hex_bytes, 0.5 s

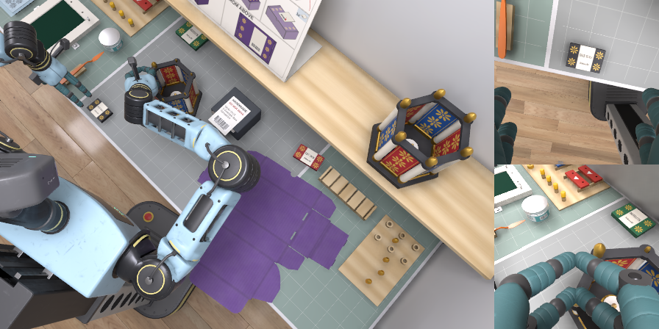R -301 969 550, -17 64 75, 98 0 22, 0, tips 19 -7 131, 19 5 132, -19 4 131, -19 -6 130. L -521 964 511, 0 100 0, 84 0 -53, 112, tips 19 66 131, 19 -66 131, -19 -66 131, -19 66 131. Base. Camera 1154, 0 96 28, 100 0 0

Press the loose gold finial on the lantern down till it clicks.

78D7FF864800800800FFF80080080080080F80480083B8058007D87FC7FB8027FE800800800000800800800800800800800800800800800800800800800
